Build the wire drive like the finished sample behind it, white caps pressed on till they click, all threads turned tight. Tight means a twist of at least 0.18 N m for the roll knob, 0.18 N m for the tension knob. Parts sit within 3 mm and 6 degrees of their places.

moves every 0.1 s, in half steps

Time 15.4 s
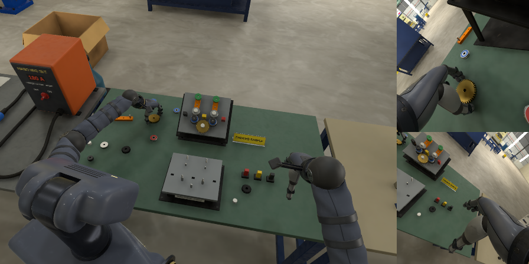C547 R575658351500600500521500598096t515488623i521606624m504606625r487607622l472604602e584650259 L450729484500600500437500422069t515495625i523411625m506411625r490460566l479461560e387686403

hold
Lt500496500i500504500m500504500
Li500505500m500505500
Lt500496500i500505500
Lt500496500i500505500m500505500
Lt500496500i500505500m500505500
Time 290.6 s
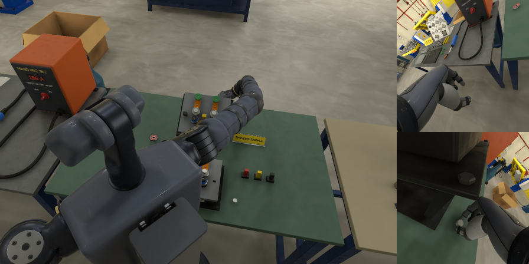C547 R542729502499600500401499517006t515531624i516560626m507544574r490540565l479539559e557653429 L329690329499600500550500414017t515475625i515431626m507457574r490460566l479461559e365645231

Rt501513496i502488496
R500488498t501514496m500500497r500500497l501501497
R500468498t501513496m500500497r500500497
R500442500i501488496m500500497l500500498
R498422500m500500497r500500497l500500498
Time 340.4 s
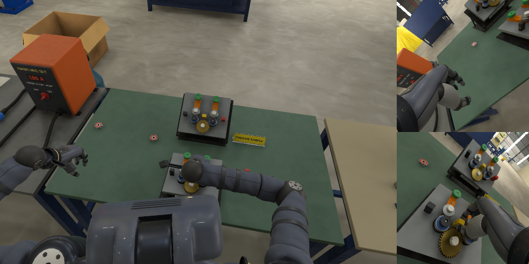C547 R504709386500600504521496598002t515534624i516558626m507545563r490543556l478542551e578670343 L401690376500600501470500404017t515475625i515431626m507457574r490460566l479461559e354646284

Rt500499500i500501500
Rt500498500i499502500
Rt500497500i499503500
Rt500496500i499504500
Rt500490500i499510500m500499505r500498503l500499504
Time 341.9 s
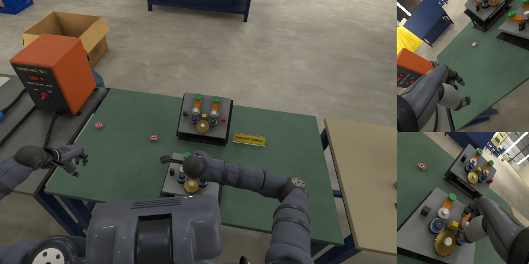C547 R506701387500600504521496598019t515523624i515571626m506543574r490541565l479539559e579666344 L401690376500600500470500404017t515475625i515431626m507457574r490460566l479461559e354646284

R563472516
R586500520498498500500
R598518521
R598526521498498500500
R596530521498496500500e570494447
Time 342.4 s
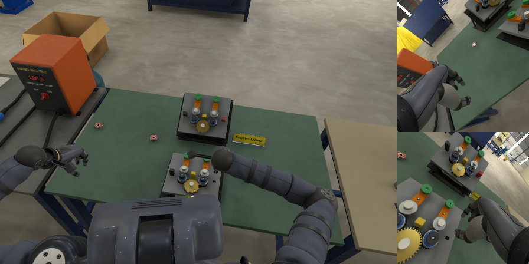C547 R529703392500600502519498598019t515523624i515571626m506543574r490540566l479539559e596664334 L402690376500600500470500404017t515475625i515431626m507457574r490460566l479461559e354646284

R596528523498496500500e566490445
R596528521498498500500e556490448
R594530521
R588528520498498500500
R575522517
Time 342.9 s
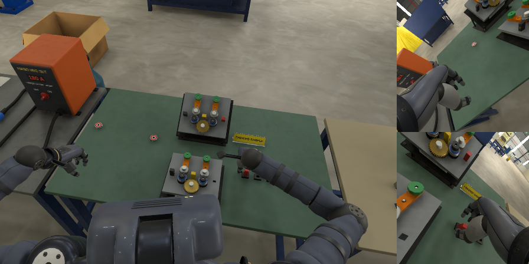C547 R554711398500600500517500599019t515523624i515571626m506543574r490540566l479539559e611662321 L402690376500600500470500404017t515475625i515431626m507457574r490460566l479461559e354646284

R561516514
R547514511
R527508506
hold
hold
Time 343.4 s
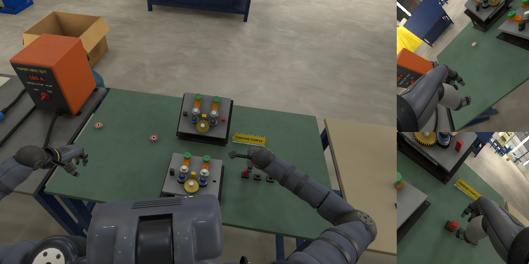C547 R562713400500600500517500599019t515523624i515571626m506543574r490540566l479539559e614662316 L402690376500600500470500404017t515475625i515431626m507457574r490460566l479461559e354646284

hold
hold
R500514500
R500526500500498500500
R500530500
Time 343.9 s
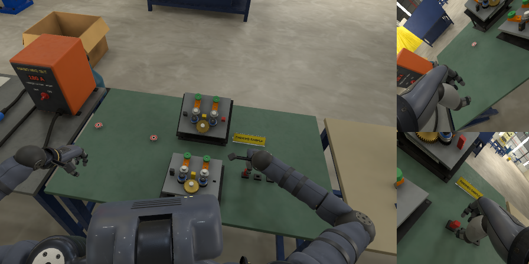C547 R562717400500600500516500599019t515523624i515571626m506543574r490540566l479539559e614663316 L401690376500600500470500404017t515475625i515431626m507457574r490460566l479461559e354646284

R500528500
R500522500
R500516500
R500510500
hold
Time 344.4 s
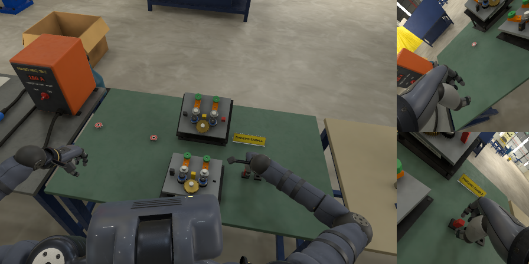C547 R562721400500600500516500599019t515523624i515571626m506543574r490540566l479539559e613666316 L401690376500600500470500404017t515475625i515431626m507457574r490460566l479461559e354646284

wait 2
Rt500505500i500493500
hold
Rt500505500i501492500
Rt500505500i501492500
Rt500504500i501492500
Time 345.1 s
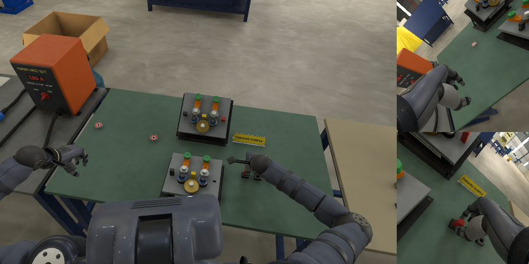C547 R562721400500600500516500599009t515529624i515562626m506543574r490540566l479539559e613666316 L401690376500600500470500404017t515475625i515431626m507457574r490460566l479461559e354646284

Rt500504500i501492499
Rt500505500i501492499
Rt500503499i500495499
Rt501509497i502491497m500500498r500500499l500500499
Rt502514495i503486494m500500497r500500497l500500497
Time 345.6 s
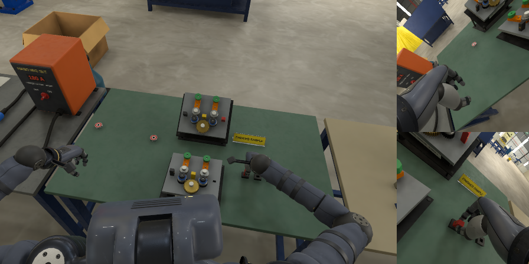C547 R562721400500600500516500599004t515531625i516556626m506543574r490540565l479539559e613666316 L401690376500600500470500404017t515475625i515431626m507457574r490460566l479461559e354646284

R500488498t502515495i503485494m500500497
R500466498t501515495i502484494m500500497r500500497l501500497
R492444495m500500497r500500497e505472508
R475434488m500500497l501501498
R450438478t502514496m500500497r500500497l500500498
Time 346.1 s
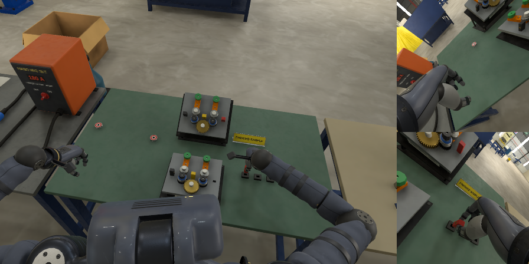C547 R560711398500600500516500599002t515533624i516556626m506543569r490540561l479540555e614661317 L402690376500600500470500404017t515475625i515431626m507457574r490460566l479461559e354646284

R421456466
R405472457m500500497r500501497l500500498
R400484453
R407490455e453508547
R417494460m500501498r499501499l500501499e451506546
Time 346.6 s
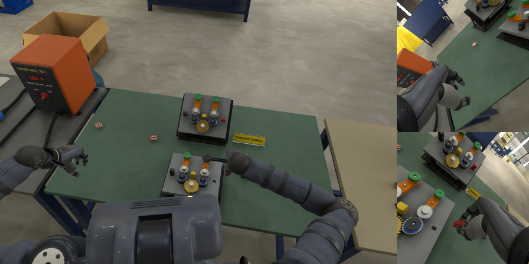C547 R536704388500600500516500599003t515532624i516556626m507543565r491541557l479540552e605663327 L401690376500600500470500404017t515475625i515431626m507457574r490460566l479461559e354646284

R436500471
R457512481
R477516488m500501499r500501499l500501499
hold
hold
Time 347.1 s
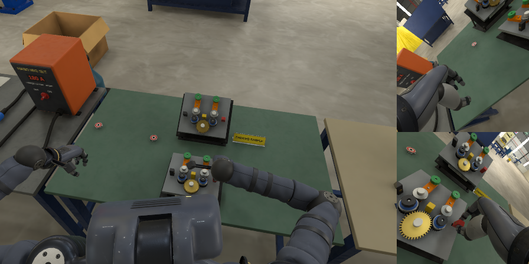C547 R526705383500600500516500599004t515532624i516556626m507545563r490542556l478542551e599665332 L401690376500600500470500404017t515475625i515431626m507457574r490460566l479461559e354646284

hold
hold
R500504504500506500500
R501506508500512500500
R500508506
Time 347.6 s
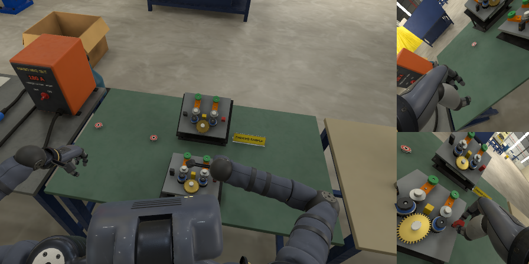C547 R526706384500600500521500598004t515532624i516556626m507545563r490542556l478542551e598666333 L401690376500600500470500404017t515475625i515431626m507457574r490460566l479461559e354646284

R500508502
R500508500
R500508498
R500510500
R500512500t503515495r500501500
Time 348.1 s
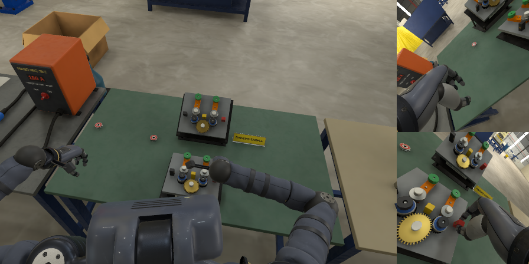C547 R526709384500600500521500598004t515532624i516556626m507545563r490542556l478542551e597667332 L401690376500600500470500404017t515475625i515431626m507457574r490460566l479461559e354646284

R502510500
R502508500
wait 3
Rt502511497i502489496
Rt501504499i501496499
Rt500499500i500501500
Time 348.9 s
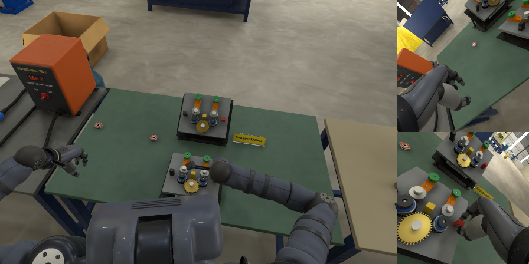C547 R526710384500600500521500598004t515532624i516556626m507545563r490543556l478542551e597668332 L401690376500600501470500404017t515475625i515431626m507457574r490460566l479461559e354646284

Rt500498500i499502500
Rt500497500i499503500
Rt500496500i499504500
Rt500490500i499513499m500498503r500498503l500498504
Rt500493500m500499504r500497504l500499503
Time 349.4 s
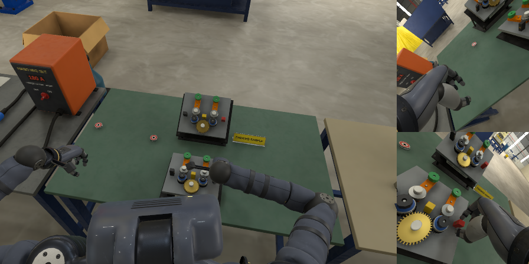C547 R526710384500600500521500598017t515523624i515565625m507544565r490542558l478541553e597668332 L401690376500600500470500404017t515475625i515431626m507457574r490460566l479461559e354646284

Rt500498500m500500506r500499505l501498506
Rm500500504r500499503l500500503
R500496500m500498505l500500503
R504478500m500499504r500500502l500500502
R514460501r500500502
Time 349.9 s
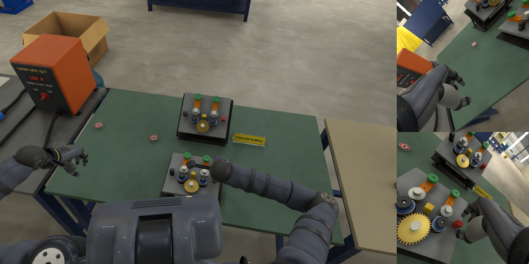C547 R527707384500600500521500598019t515523624i515571625m507543572r490540563l478540558e598667332 L401690376500600500470500404017t515475625i515431626m507457574r490460566l479461559e354646284

R538450501m500500502r500500502
R560444500m500501502r500500502l501500501e548460472
R577440488r500500502e561454458
R580436472r500500502
R569438451l500499501
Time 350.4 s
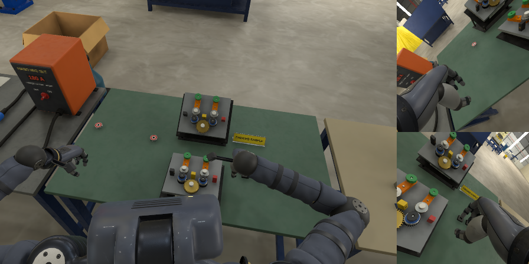C547 R544691380500600500521500598020t515523624i515571625m507544574r490540566l479540559e610657323 L402690376500600500470500404017t515475625i515431626m507457574r490460566l479461559e354646284

R552444438
R534456437
R520466448
R512482469
hold
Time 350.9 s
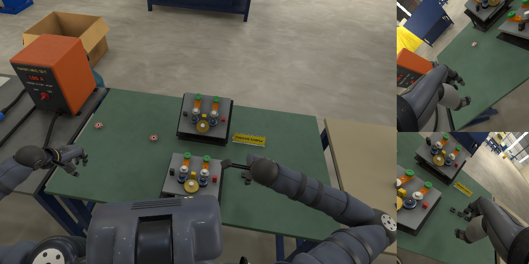C547 R551682367500600501521499598020t515523624i515571625m507544574r490540566l479539560e619652312 L401690376500600500470500404017t515475625i515431626m507457574r490460566l479461559e354646284

hold
hold
hold
hold
hold
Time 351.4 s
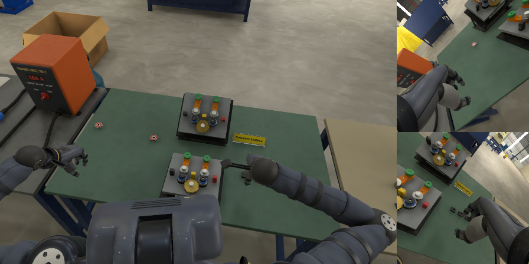C547 R551682367500600500521500598020t515523624i515571625m507544574r490540566l479539560e619652312 L401690376500600500470500404017t515475625i515431626m507457574r490460566l479461559e354646284

hold
hold
hold
hold
hold
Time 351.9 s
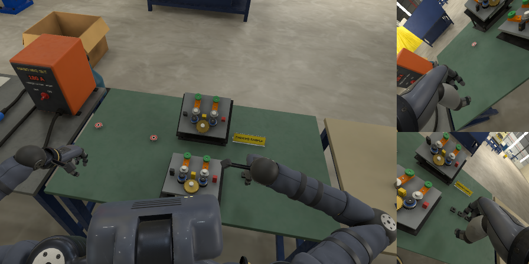C547 R551682367500600500521500598020t515523624i515571625m507544574r490540566l479539560e619652312 L401690376500600500470500404017t515475625i515431626m507457574r490460566l479461559e354646284

done
